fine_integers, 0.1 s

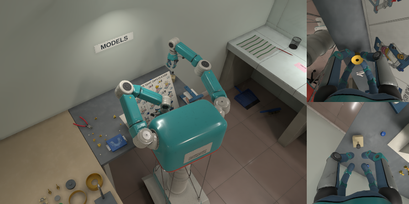R 627 -245 162, -2 0 -100, 0 100 0, 29, tips 0 -21 123, 21 0 123, 0 21 123, -20 0 123. L 264 21 36, 8 -1 -100, 79 61 6, 22, tips 0 17 122, 19 0 123, 0 -19 122, -17 0 124. Base. Camera -627 569 1474, 57 -30 -77, -45 -89 2
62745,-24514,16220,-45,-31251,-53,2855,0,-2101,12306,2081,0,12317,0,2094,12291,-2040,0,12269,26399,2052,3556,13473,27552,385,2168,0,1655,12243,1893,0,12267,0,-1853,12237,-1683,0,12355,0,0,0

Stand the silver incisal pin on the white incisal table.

62692,-24511,16252,-44,-31264,-54,2818,0,-2117,12301,2092,0,12314,0,2105,12287,-2051,0,12265,26306,2043,2017,13471,27535,374,680,0,669,11793,210,100,11471,200,-353,11536,-65,100,11616,10,0,0
